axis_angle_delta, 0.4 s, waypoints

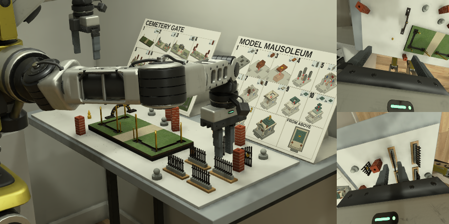R 412 -393 82, 0 0 -100, -100 -1 0, 24. L 400 220 231, 0 0 -100, 0 -100 0, 110. Base. Camera -445 -1271 618, 58 74 -33, 78 -63 -3

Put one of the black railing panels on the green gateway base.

right position: -0.2 0.1 -3.6; rotation: 0.65 0.47 -0.60 0.8
base: 0.0 0.0 0.0
